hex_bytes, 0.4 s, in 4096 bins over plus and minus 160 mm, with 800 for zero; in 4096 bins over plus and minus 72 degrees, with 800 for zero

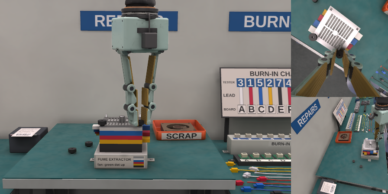R -14 198 891, 0 100 0, 89 0 45, 21. Base. Camera 334, 0 17 99, 100 0 0

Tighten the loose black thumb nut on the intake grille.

7FF7FD80080080181AD19800800800
